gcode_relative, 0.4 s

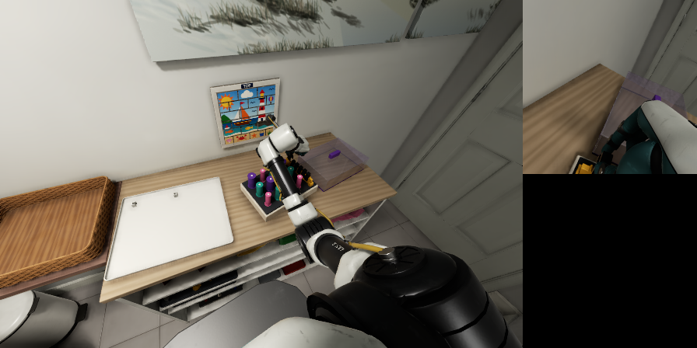R 542 -450 131, 34 -5 -94, 8 -99 8, 2, tips 16 34 124, 16 57 126, 6 45 62, -10 43 56, -22 42 51. Base. Head -29 46. Camera 69 -43 640, 60 -33 -73, -48 -88 0

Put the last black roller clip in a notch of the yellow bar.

G91 G1 X-0.2 Y0.5 Z-6.5 A0.0 B0.1 C0.1 S0.0
